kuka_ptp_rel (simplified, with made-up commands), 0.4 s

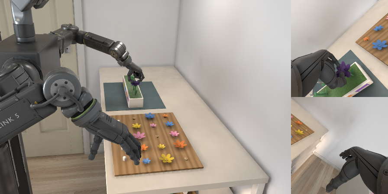R joints -63 71 91 126 87 -81 17, 360 -440 286, 0 0 -100, 100 0 0, 81, tips 13 -10 103, 18 89 104, 3 90 105, -11 90 102, -24 88 86. L joints 82 90 -92 122 57 -54 49, 455 385 134, 0 0 -100, -99 -10 0, 10, tips 15 -22 91, 15 -54 92, 5 -37 55, -8 -34 50, -18 -34 45. Torso joints 725. Base. Camera 376 -924 661, 9 90 -42, 100 -8 4

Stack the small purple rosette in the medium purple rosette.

L: PTP_REL {A1 -0.58, A2 -0.19, A3 -0.39, A4 -0.10, A5 -0.89, A6 0.64, A7 0.65}
L: GRIP(0.0)
